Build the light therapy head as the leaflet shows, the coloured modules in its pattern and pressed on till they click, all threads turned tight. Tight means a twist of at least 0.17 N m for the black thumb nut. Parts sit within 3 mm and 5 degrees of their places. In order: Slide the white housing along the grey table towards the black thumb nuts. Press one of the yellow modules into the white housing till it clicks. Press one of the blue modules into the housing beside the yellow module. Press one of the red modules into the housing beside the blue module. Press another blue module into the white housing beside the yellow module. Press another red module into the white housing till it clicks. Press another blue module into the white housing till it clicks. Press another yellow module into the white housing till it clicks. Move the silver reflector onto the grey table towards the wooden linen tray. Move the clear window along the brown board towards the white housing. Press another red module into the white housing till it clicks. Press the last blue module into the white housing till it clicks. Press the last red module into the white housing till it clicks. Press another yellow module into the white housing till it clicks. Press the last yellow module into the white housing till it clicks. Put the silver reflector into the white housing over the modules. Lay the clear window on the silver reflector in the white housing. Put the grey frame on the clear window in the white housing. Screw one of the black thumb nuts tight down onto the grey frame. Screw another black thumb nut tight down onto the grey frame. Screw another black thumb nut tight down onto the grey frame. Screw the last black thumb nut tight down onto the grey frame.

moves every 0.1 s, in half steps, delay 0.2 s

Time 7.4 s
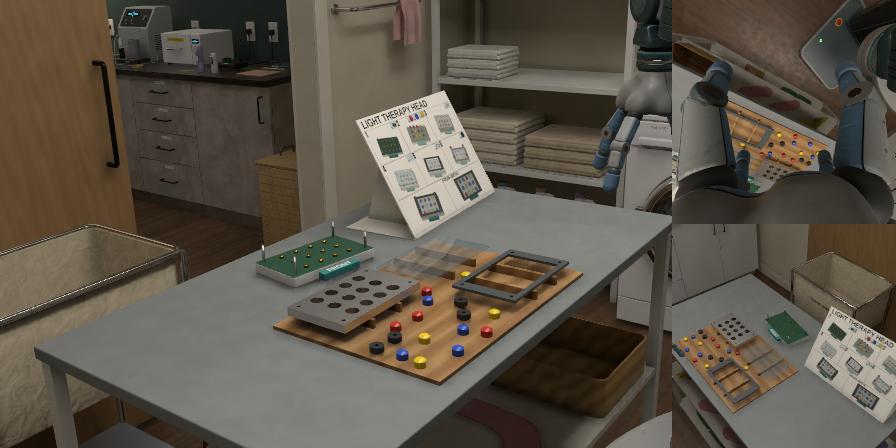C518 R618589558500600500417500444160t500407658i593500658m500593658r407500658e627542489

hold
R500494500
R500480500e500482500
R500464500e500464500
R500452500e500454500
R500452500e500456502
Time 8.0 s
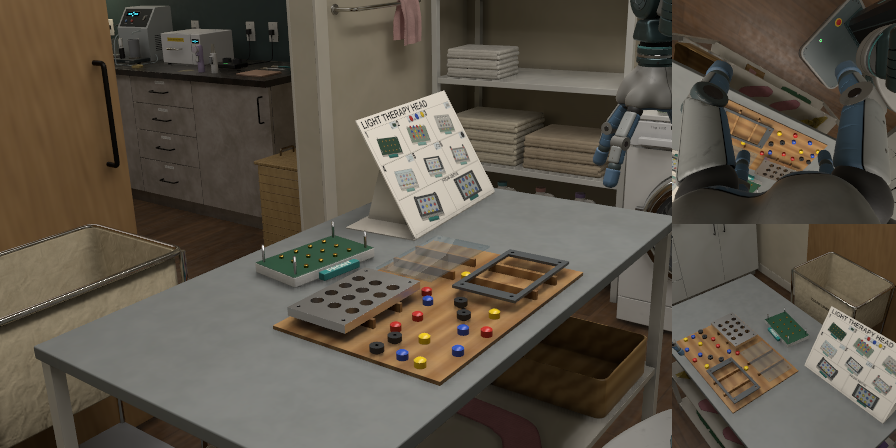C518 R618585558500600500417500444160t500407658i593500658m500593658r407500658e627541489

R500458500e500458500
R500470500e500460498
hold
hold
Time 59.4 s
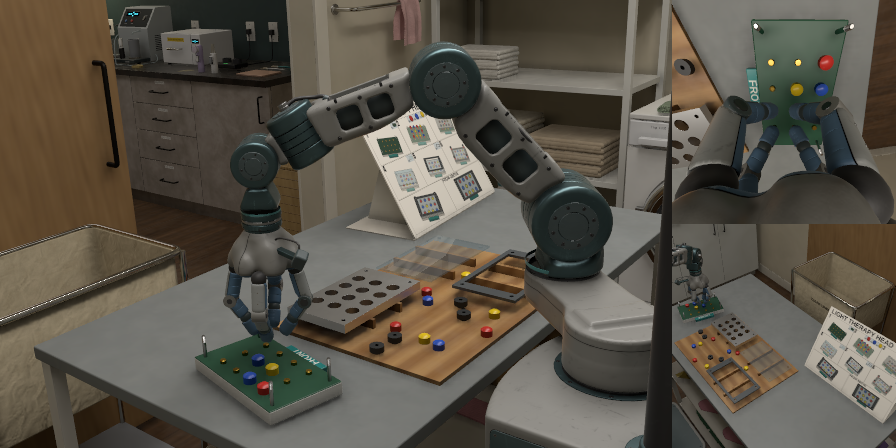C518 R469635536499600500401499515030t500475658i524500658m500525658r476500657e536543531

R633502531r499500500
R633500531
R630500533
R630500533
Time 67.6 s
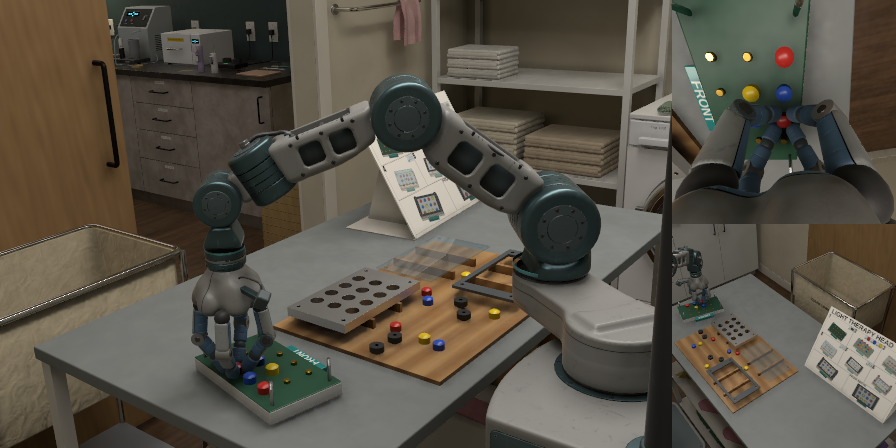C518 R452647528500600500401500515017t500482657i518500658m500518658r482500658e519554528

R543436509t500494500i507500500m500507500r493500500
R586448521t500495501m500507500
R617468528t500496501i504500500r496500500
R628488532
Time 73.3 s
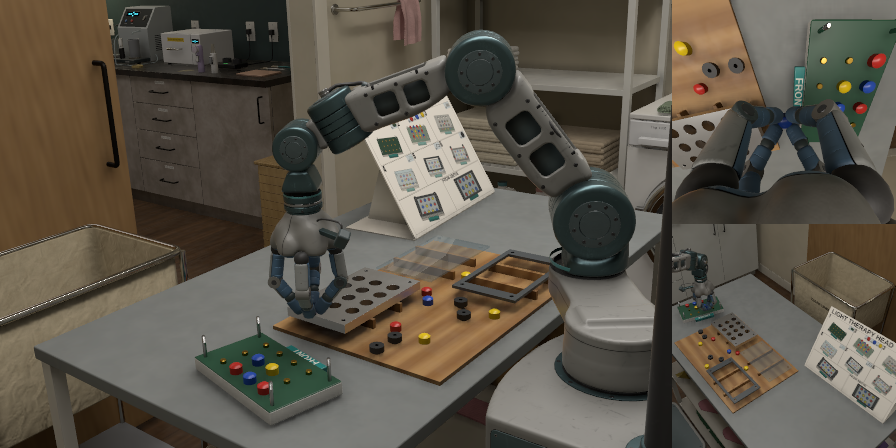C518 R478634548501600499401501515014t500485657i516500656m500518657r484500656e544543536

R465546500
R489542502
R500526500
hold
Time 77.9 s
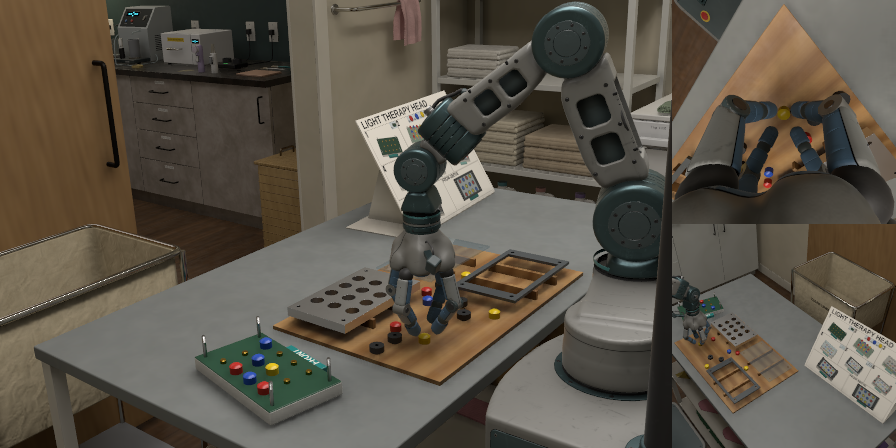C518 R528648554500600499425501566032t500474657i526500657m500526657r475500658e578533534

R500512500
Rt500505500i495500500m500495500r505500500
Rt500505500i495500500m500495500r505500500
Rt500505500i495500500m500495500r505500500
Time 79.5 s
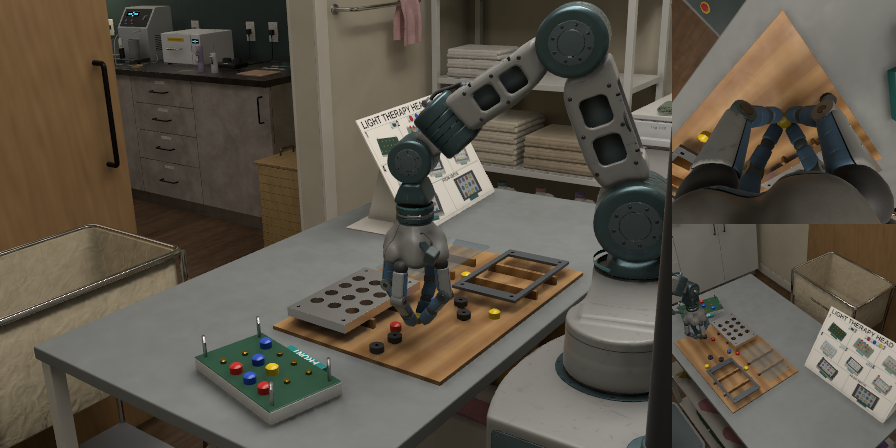C518 R522640553500600500419500558014t500484657i517500657m500517657r484500657e578533533

R377482473500480500500
R375492472500480500500
R377496473500480500500
R375500472502480502500e399540497
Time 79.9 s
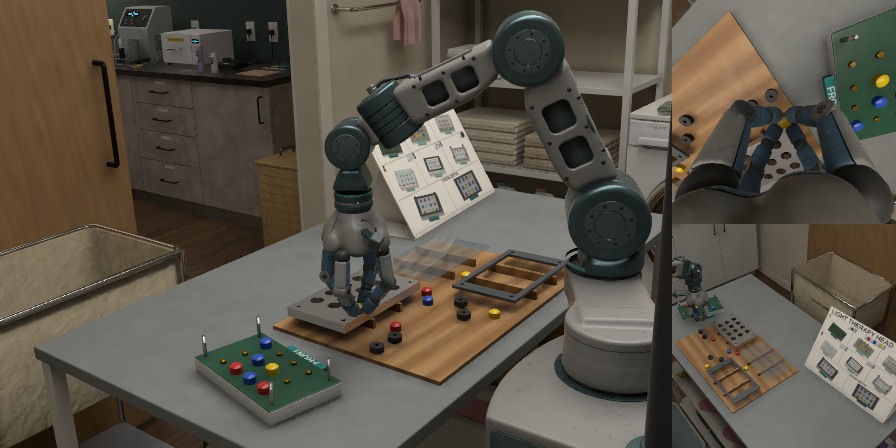C518 R498634548500600500411500546014t500484657i517500657m500517657r484500657e563535534

R375500472502480502500
R377500473502480502500
R375502472500480502500
R381508473500480502500
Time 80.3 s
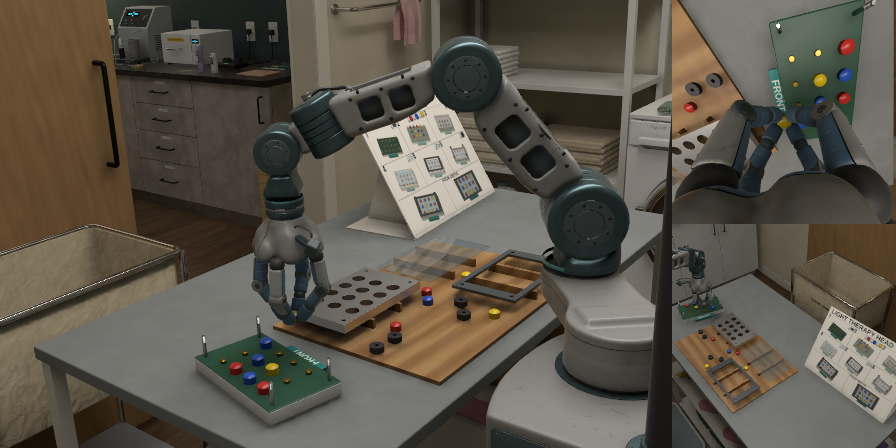C518 R472634542501600500405501532014t500484657i517500657m500517657r484500657e541543534

R406524478502480502500
R434540484502482502500
R465546494
R488542500500496502500
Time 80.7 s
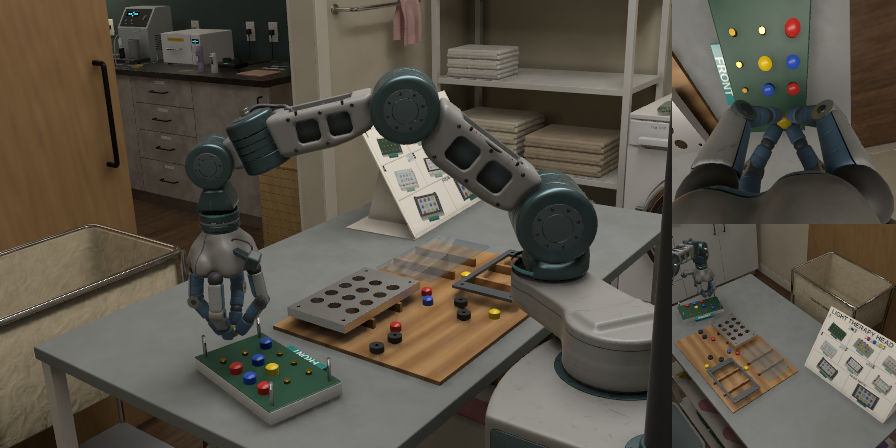C518 R449637537501600500402501518014t500484657i517500657m500517657r484500657e520552531

R500524502
R502508500
hold
hold
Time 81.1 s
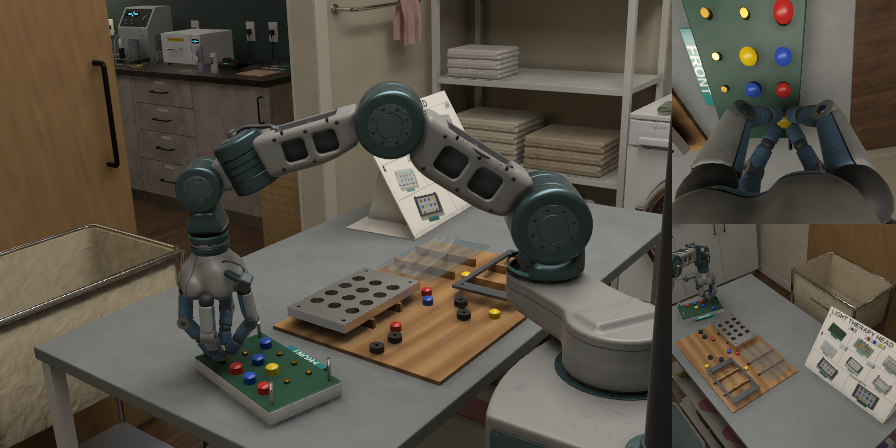C518 R446644536500600500401500515014t500484657i517500657m500517657r484500657e514557531

hold
R502504500
R504510503
R502512502
R502512500
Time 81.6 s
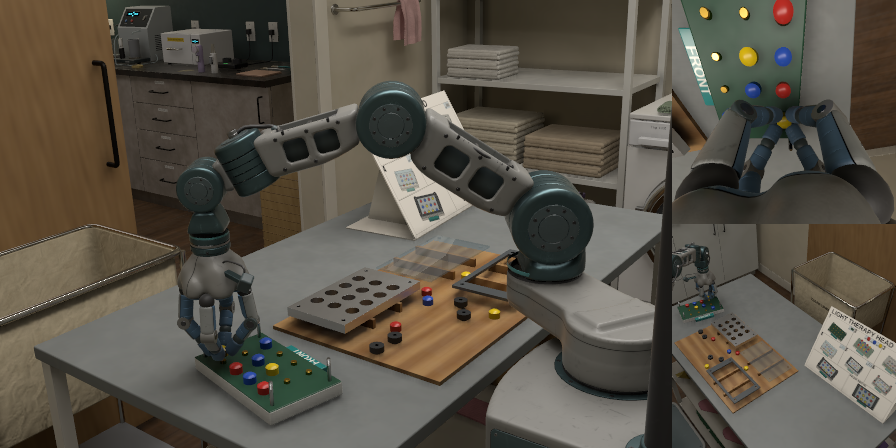C518 R446644536500600500401500515014t500484657i517500657m500517657r484500657e515557531

R500514500
R500518500
R500522500
R500526500t500512494
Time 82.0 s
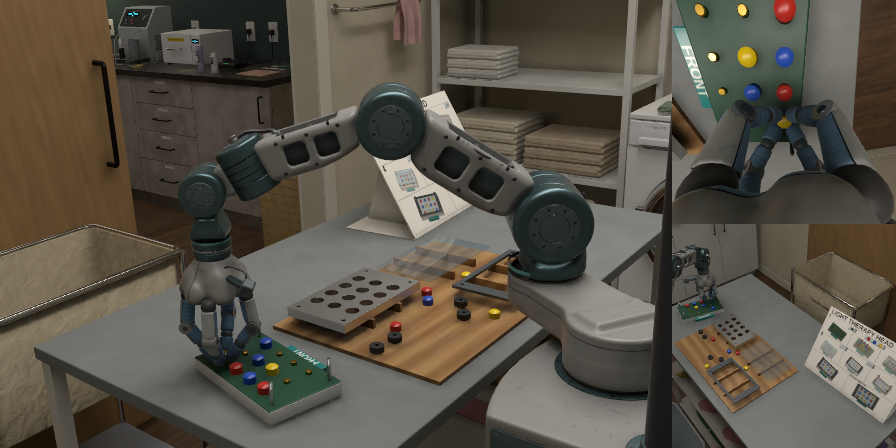C518 R446646537500600500401500515014t500484656i517500657m500517657r484500657e515558531

R502524500
Rt500514493
hold
hold
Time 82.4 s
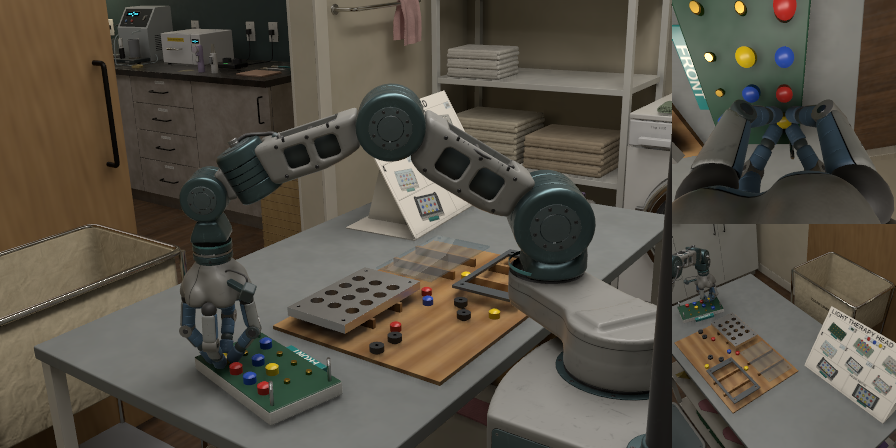C518 R446648537499600500401499515014t500484656i516500657m500517657r484500657e514558531

R500510500t500507497i489500495m500489495r511500495
R500500500t500499500i499500500m500499500r500500501
R500494500t500498500i502500500m500502500r498500500
R500488500t500500499i500500499m500500499r500500499e504502501
R500466500t500499500i502500499m500501499r499500499
R505444505500502500500t500496500i504500500m500504500r497500500
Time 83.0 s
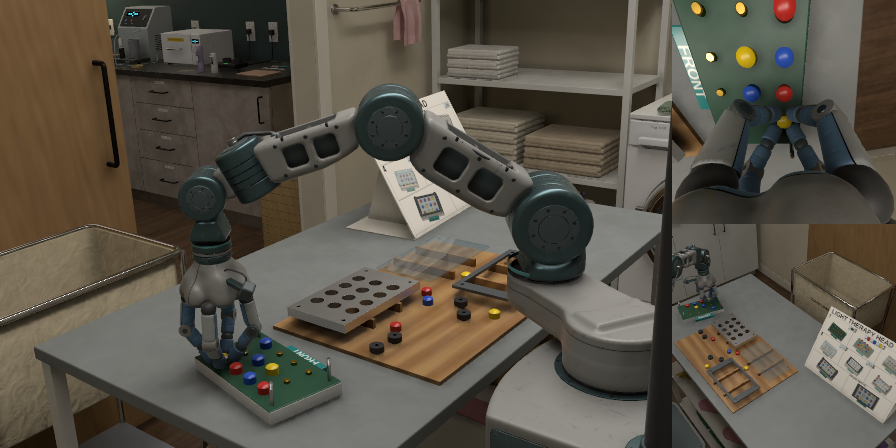C518 R446647537500600500401500515018t500482657i518500658m500519658r482500658e514558531

R525430523500510500500t500483501i517500501m500517501r483500501
R549430547500520500500t500476501i527500501m500528501r472500501
R573450570500526500500t500471501i535500500m500535500r465500500
R584474579500526500500t500467501i538500499m500538499r461500499
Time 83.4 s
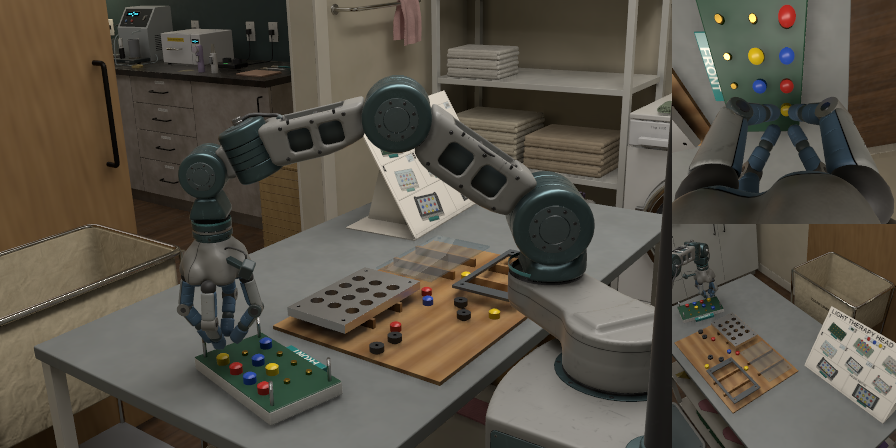C518 R448637538500600500402500517029t500476657i524500657m500524657r477500657e518554532

R589490584500526498500t500462499i539500499m500538499r461500499
R591496587500526498500t500470499e571482535
R591500587498524498500e567488536
R591500587498524500500e567488534
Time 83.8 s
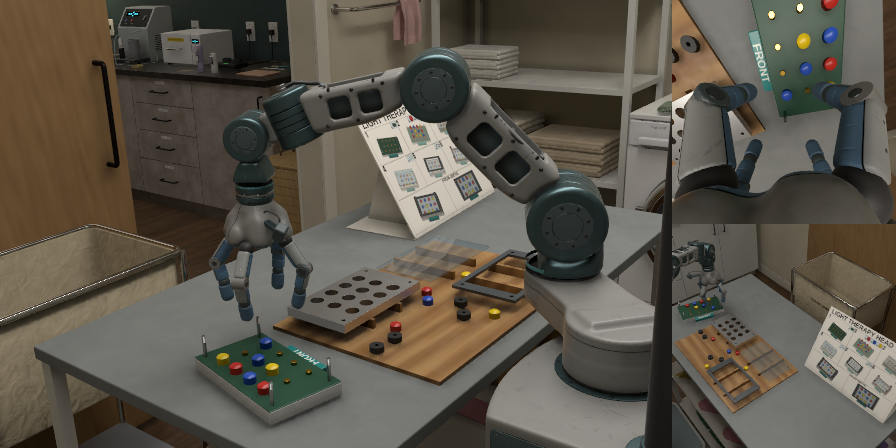C518 R465630554499600500407499536114t500434659i567500658m500567658r433500658e533546538

R589500586500526500500t500499500e564488529
R587500582500526498500
R578500574500526498500m500501500
R566500564500524498500
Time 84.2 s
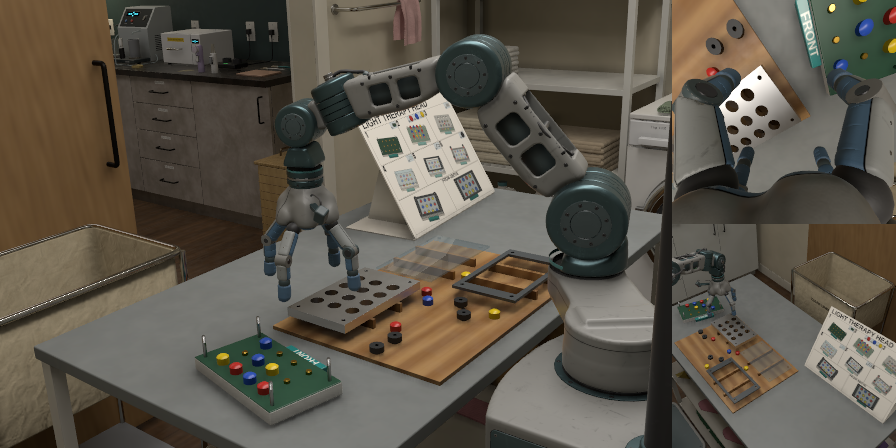C518 R484630572499600500415500552145t500417658i582500657m500582657r418500657e548544545

R552500550500516500500
R537500535
R519500518
hold
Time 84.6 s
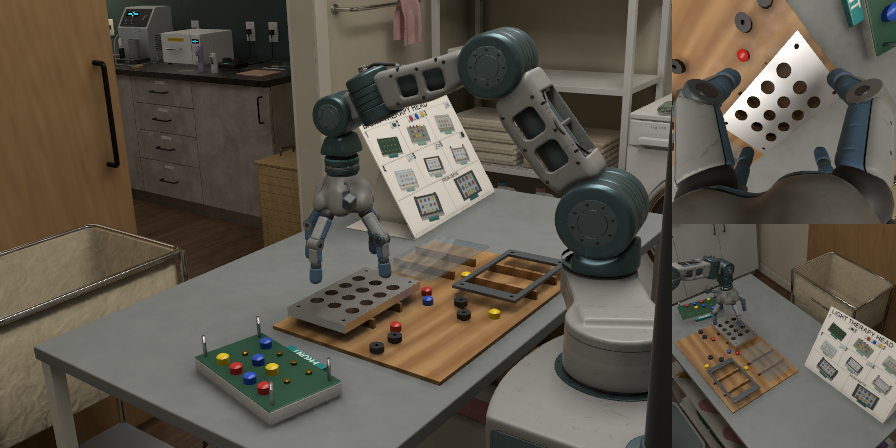C518 R498630586500600500424500565146t500418658i582500657m500583657r418500657e557542549

hold
Rr499500500
Rt500498500i507500499m500502500r493500499
Rt500495500i521500494m500505500r484500496
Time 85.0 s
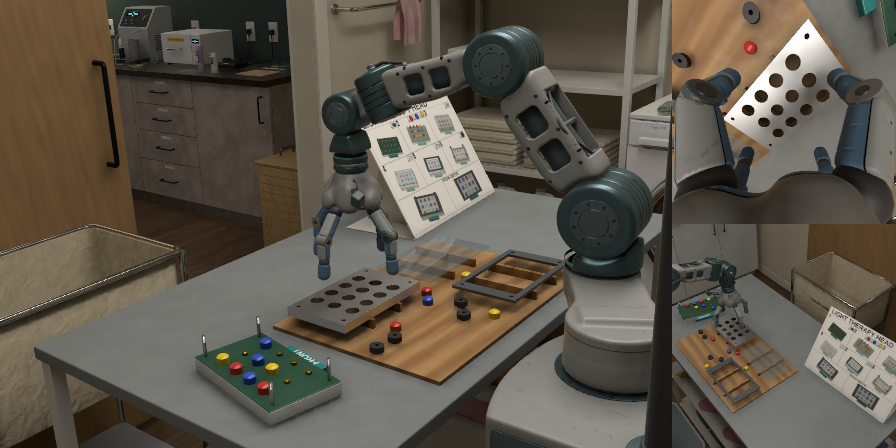C518 R501630588500600500424500565146t500418658i582500657m500583657r418500657e558542550

Rt500492500i529500489m500508500r468500488
Rt500492500i534500482m500509500r468500485
hold
Rr487500490
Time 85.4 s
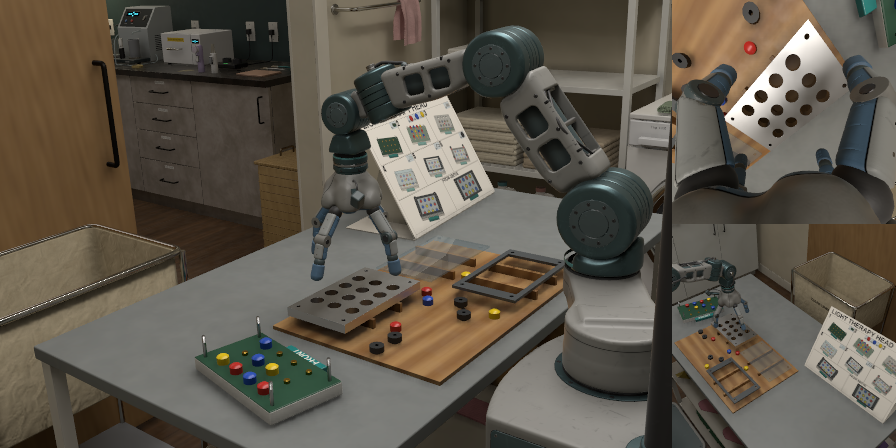C518 R501630588500600500424500565160t500410658i605500650m500589657r394500651e558542550

Rt500499500
hold
R500504500t500506500m500493500
R500520500t500506501m500496501
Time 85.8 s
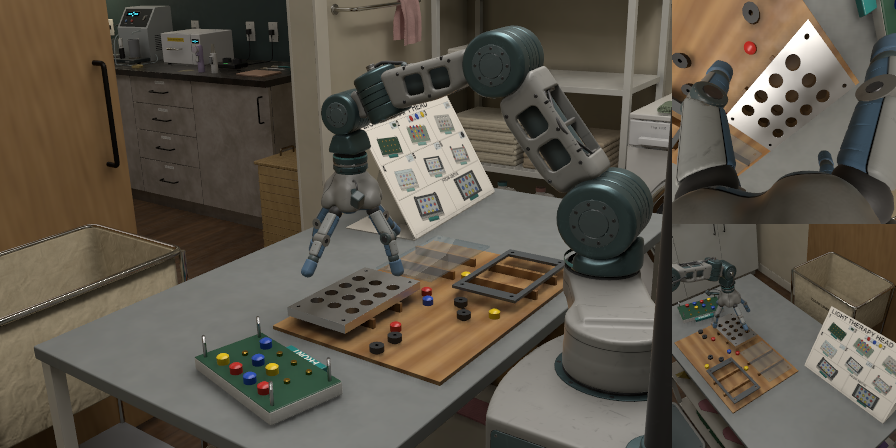C518 R501630588500600500424500565160t500407657i623500639m500594657r377500639e558542550

R500536500500498500500t500507502i497500503m500489503r502500501
R498540502t500504500i501500500m500496500r500500499
R498536502t500502499r499500499
R500542500t500501498m500500498
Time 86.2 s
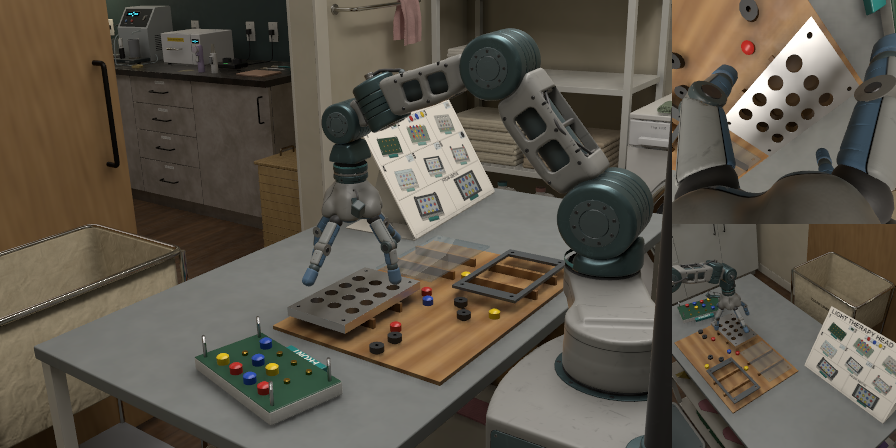C518 R501635588500600500424500565153t500414659i623500639m500586659r377500639e557543551

R500550500t500502499m500498499
R500546500t500506501i499500501m500491502r502500502
R500534500t500501500i500500499m500499500r500500501e495518507
R500518498m500500499
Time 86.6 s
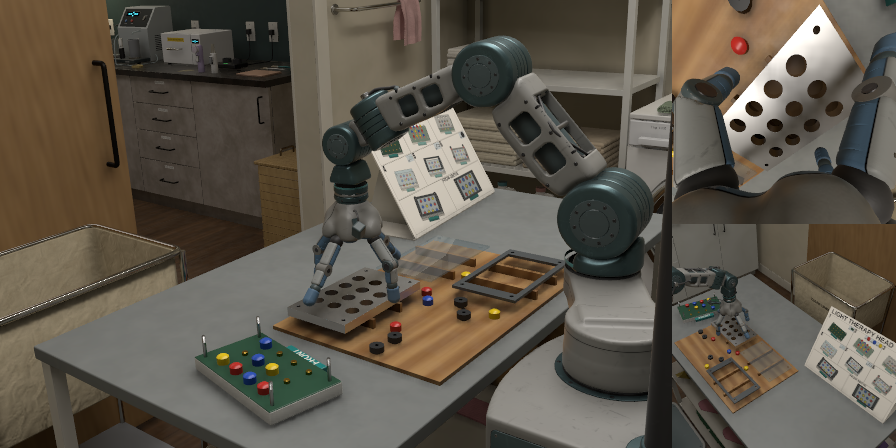C518 R501644588500600500424500565148t500417657i624500638m500584658r376500638e554546553

Ri501500499
R500500500
Rt500506500m500494500
Rt500512500m500487500
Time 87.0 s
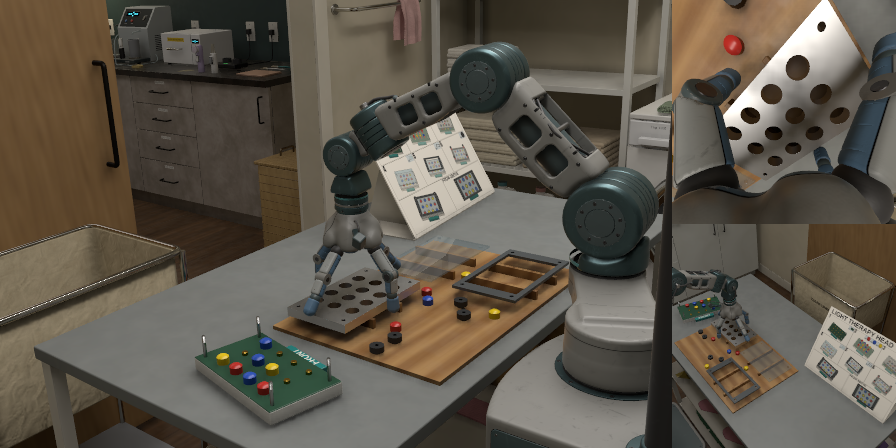C518 R501648588500600500424500565146t500417657i624500638m500582657r376500638e554548553

Rt500512500m500487500
Rt500512500m500488500
Rt500502501m500496501
Rt500508501i495500504m500485501r503500502
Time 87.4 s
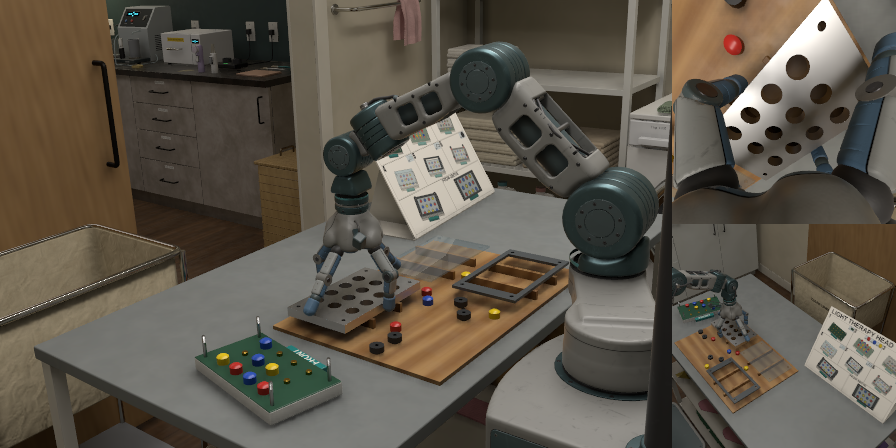C518 R501648588500600500424500565126t500428657i624500638m500573657r376500638e554548553

Rt500515501i493500506m500475501r506500505
Rt500518500m500472500r507500506
Ri493500505m500472499r507500505
Ri493500505m500472499r507500505
Ri493500505r507500505
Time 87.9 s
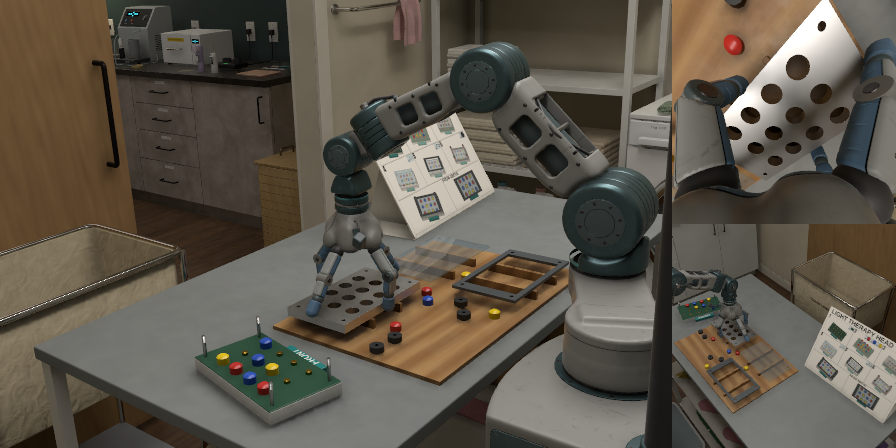C518 R501648588500600500424500565124t500429658i618500643m500572658r382500643e554548553

Ri493500505r507500505
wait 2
R502472502500484500500
R511446508500468500500
R546436526500462500500
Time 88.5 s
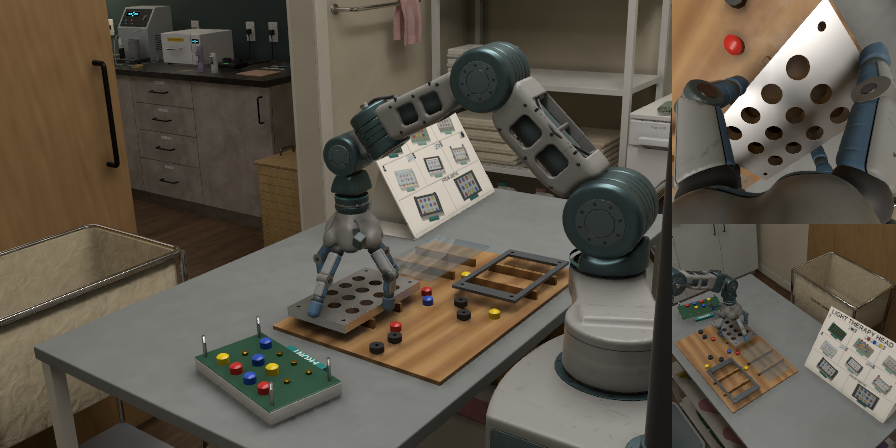C518 R501647588500600500423500564124t500429658i615500646m500572658r384500645e554548553

R583444547500462500500
R605462563500462500500
R609478563500462498500
R608492565500462498500
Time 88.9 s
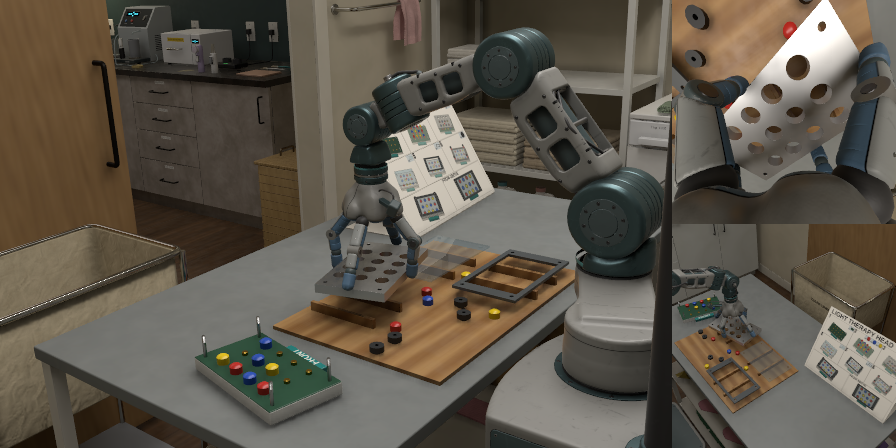C518 R513635595499600500408499540124t500429658i615500646m500572658r384500645e562543553

R611498564500462500500
R614500566500462500500e560508518
R612498566500462498500e555514520
R611498564500462498500
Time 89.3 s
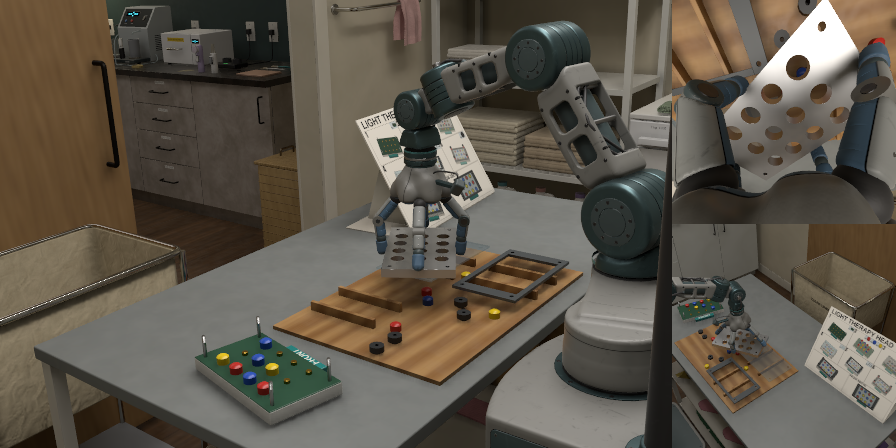C518 R536634609499600500401499513124t500429658i615500646m500572658r384500645e576541556

R610498566502462500500
R612500566502462500500
R613500564500462498500
R611502564500462498500
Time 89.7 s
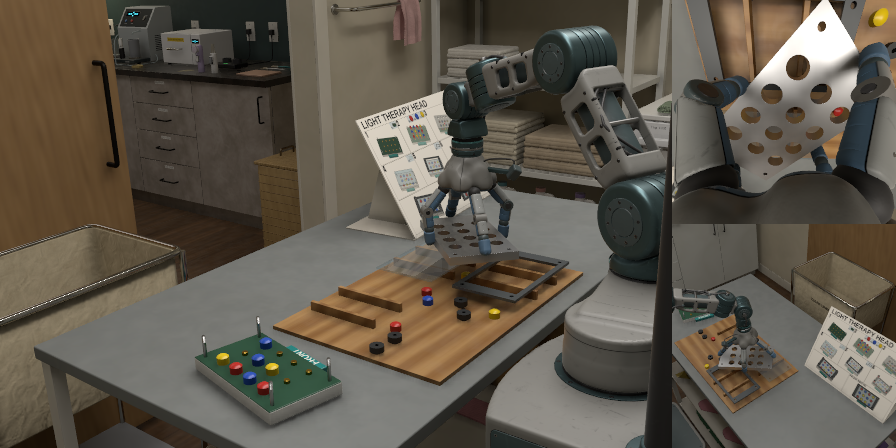C518 R560634623499600500401499484124t500429658i615500646m500572658r384500645e587544560

R610504566502464500500
R610510566502464500500
R609516563502462498500
R605526563502462498500e543556546
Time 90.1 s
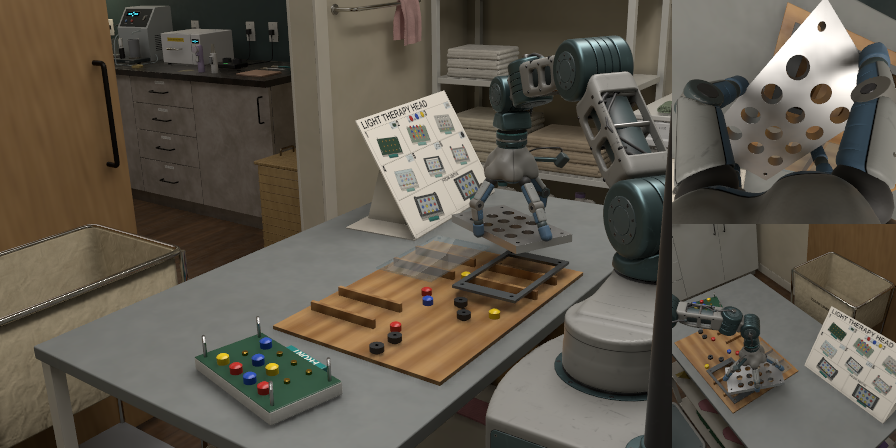C518 R583634637499600499410499457124t500429658i615500646m500572658r384500645e596549568

R601536562502462498500
R586548552502462500500
R562554539502464500500
R535552522502478498500
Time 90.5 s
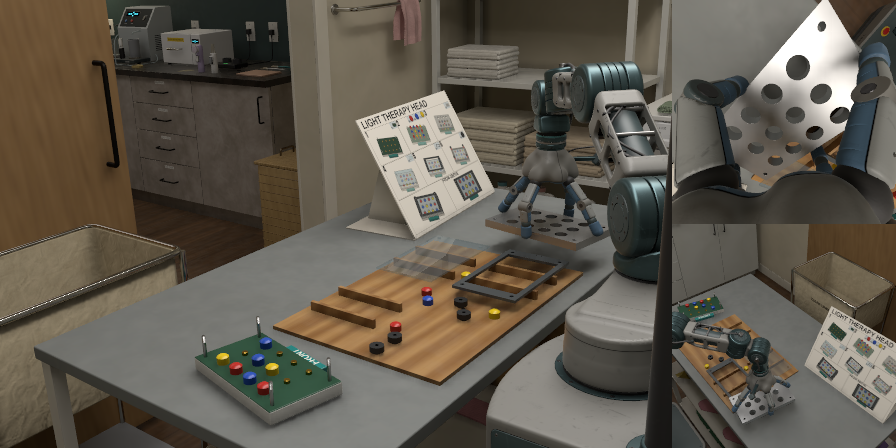C518 R606641649500600499425499434124t500429658i615500646m500572658r384500645e606560578

R514542511502492498500
R499524504
hold
hold
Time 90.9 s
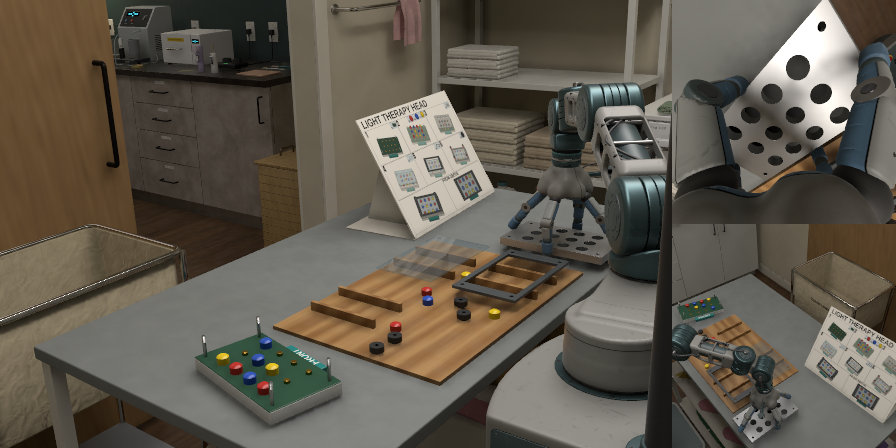C518 R613651653499600500435499424124t500429658i615500646m500572658r384500645e609570583

hold
hold
R498506500
R500514498500502500500
R500516498
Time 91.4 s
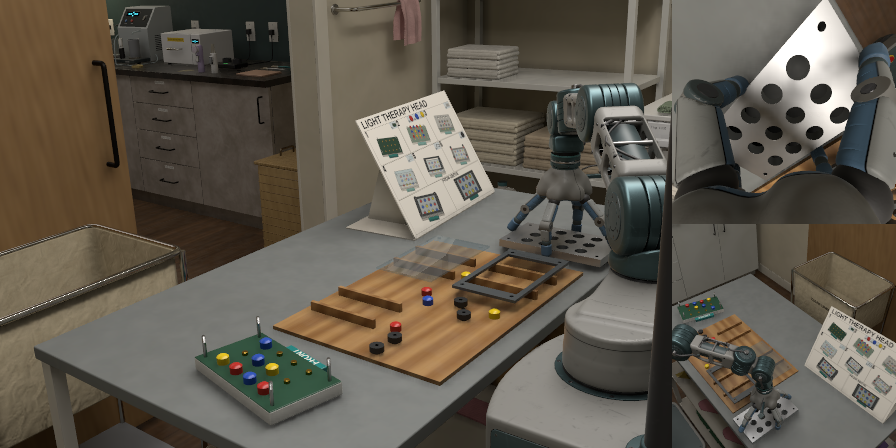C518 R612651654500600500435500424124t500429658i615500646m500572658r384500645e609570583

R500510500
hold
hold
R500502500t500513500i495500503m500479500r505500503
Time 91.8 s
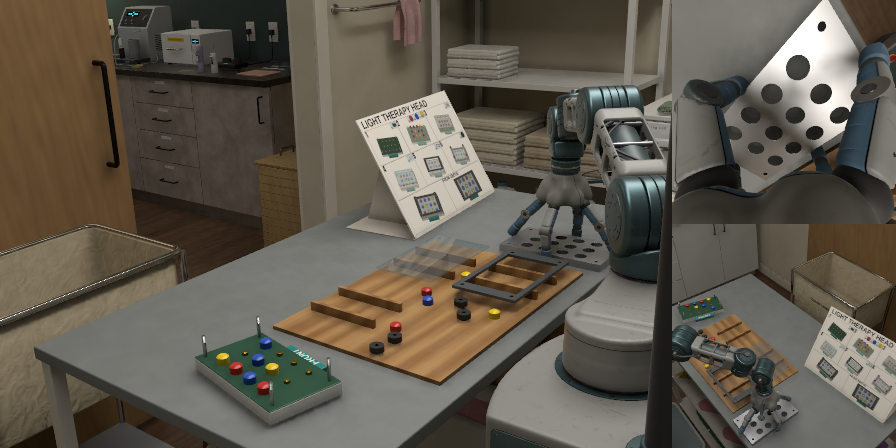C518 R613654653500600500435500424124t500429658i615500646m500572658r385500645e609571584

Rt500504500i498500501m500493500r502500501
R500500500t500499500i500500501m500501500r500500501
Rt500497500m500503500
Rt500495500i499500501m500505500r501500501
Rt500490500i505500496m500509500r495500496
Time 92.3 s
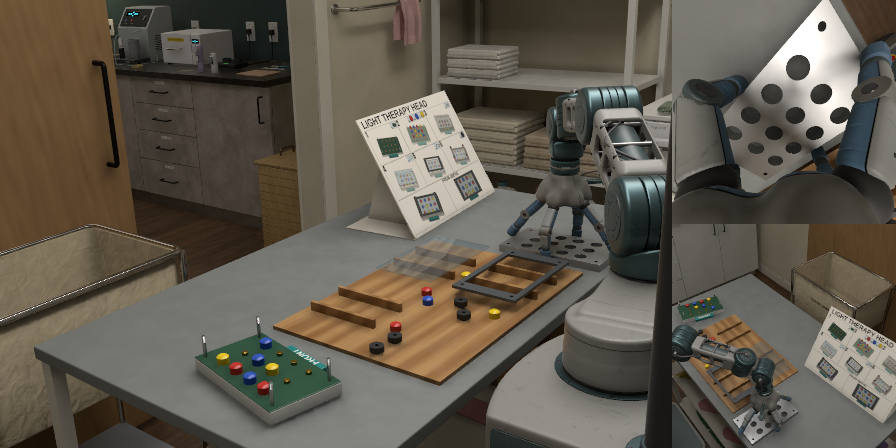C518 R612654653500600500435500424128t500427657i616500645m500574657r384500645e609571584

Rt500493500i506500495m500507500r493500493
Ri506500495m500504500r495500495
Ri504500496r496500496
R500498500r498500498
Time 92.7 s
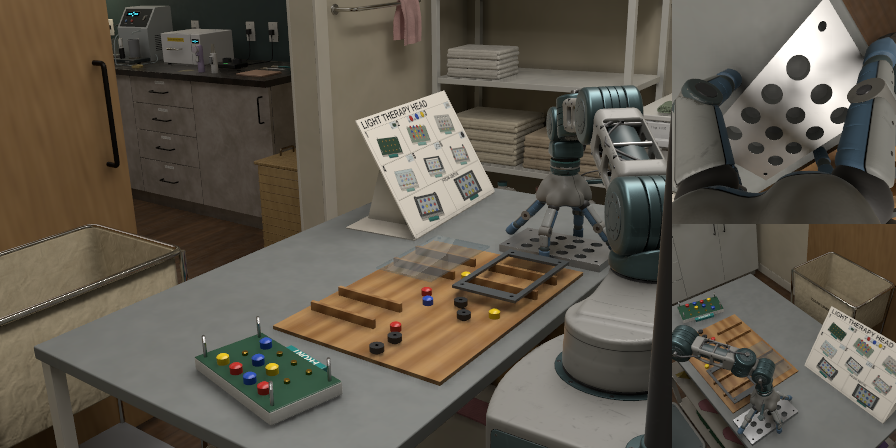C518 R612654653500600500435500424144t500418658i620500642m500582657r379500641e609571584

R500492500500504500500t500499500i502500498m500501500
R500470500500524500500
R494446499500548500500
R469428493500560500500
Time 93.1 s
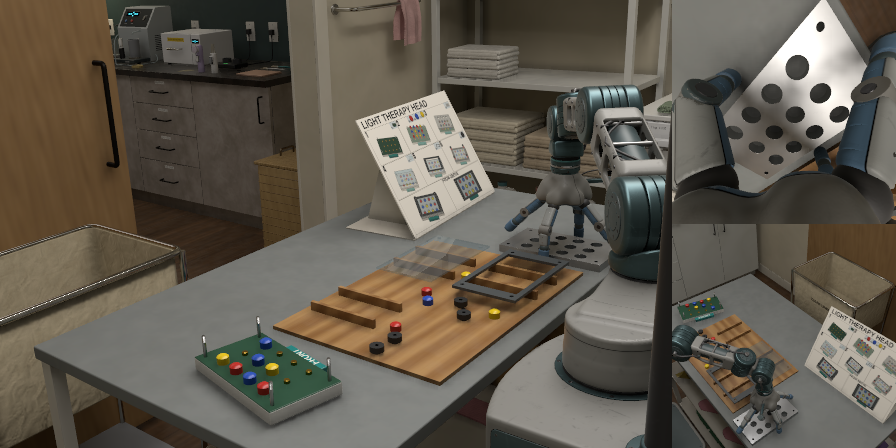C518 R613653653500600500432500426146t500418658i623500639m500582657r376500638e609571584

R438424485500560500500e469454482
R408436478498560500500e457458478
R395456474498560500500
R387474472498560500500
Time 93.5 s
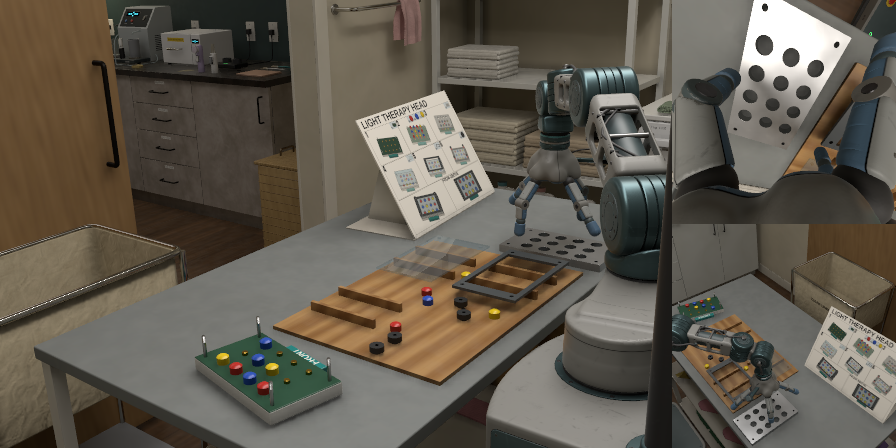C518 R604638652500600501408500461146t500417657i624500638m500583657r376500638e605563581

R385484472500560500500
R383492472500560500500
R383496472498560502500
R385498474498560502500
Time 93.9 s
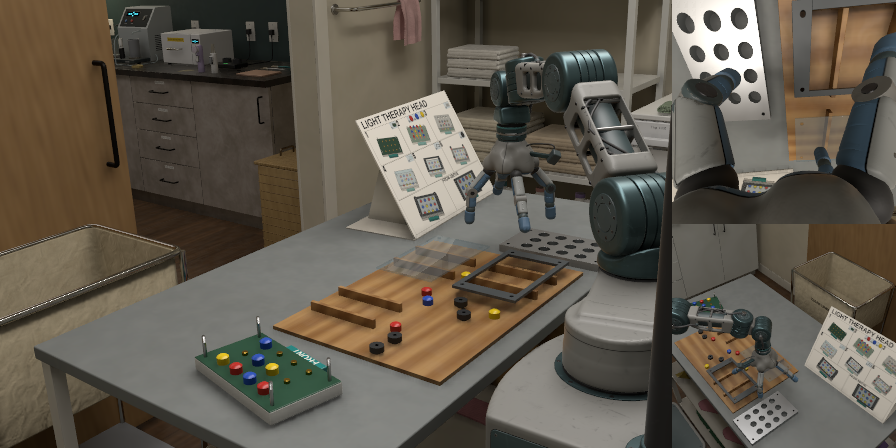C518 R580633646500600501400500505146t500417657i624500638m500583657r376500638e594555576

R387500474500560500500
R397500474500560500500e448500493
R413500477500556502500
R438500485500536502500
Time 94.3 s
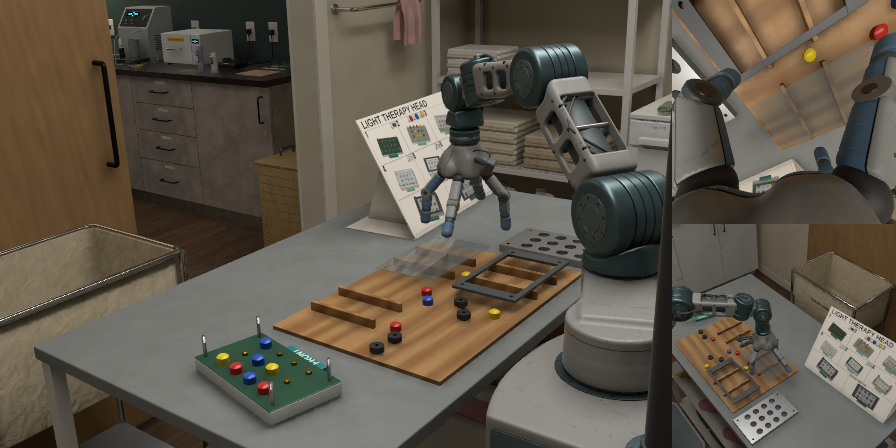C518 R556633640501600500412500547146t500417657i624500638m500583657r376500638e581552574

R455500490
R477500494
hold
R502500500
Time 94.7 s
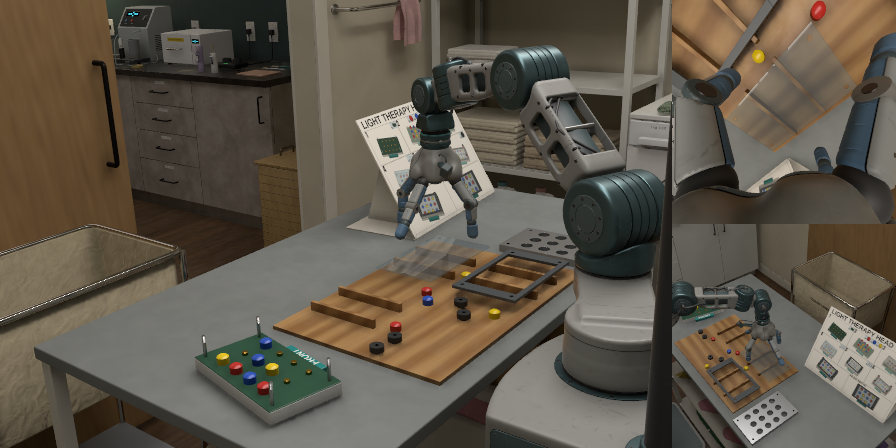C518 R543633637500600500424500565146t500417657i624500638m500583657r376500638e573552573

hold
hold
R500518502
R497534504
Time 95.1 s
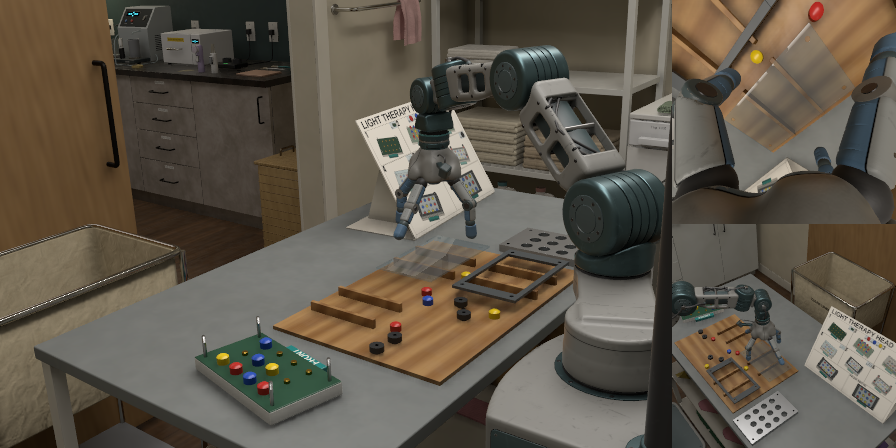C518 R543633637500600500424500565146t500417657i624500638m500583657r376500638e573552573

R497538506
R497534504
R500542502
R500550500
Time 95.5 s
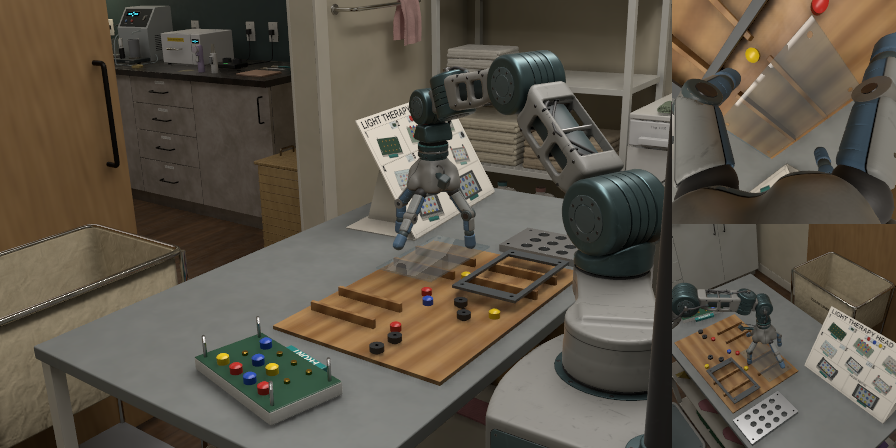C518 R543639638500600500424500565146t500417657i624500638m500583657r376500638e572554575

R500546500
R500534500
R500518500
hold
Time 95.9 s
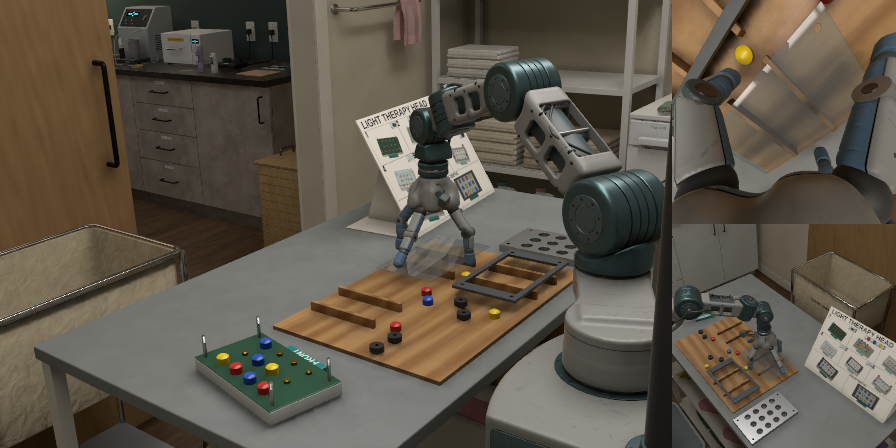C518 R543649638500600500424500565146t500417657i624500638m500583657r376500638e571557577

hold
Rt500506500m500494500
Rt500512500m500488500
Rt500512500m500488500
Rt500512500m500488500
